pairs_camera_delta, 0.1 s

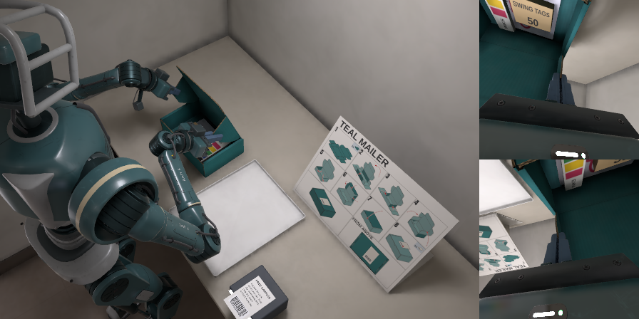R -69 -73 1388, 70 -14 70, -59 -66 47, 2. L -213 -227 1471, 51 10 86, -66 -60 46, 2. Base. Camera 1234, -2 -59 -81

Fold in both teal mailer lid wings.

R: position x=-6 y=+18 z=+11 rotation rx=+5.8 ry=+7.0 rz=-4.0 grip=-2 | L: position x=-12 y=+18 z=+7 rotation rx=+5.8 ry=+6.5 rz=-5.2 grip=-2 | base forward=+0 left=+0 turn_left=+0.0
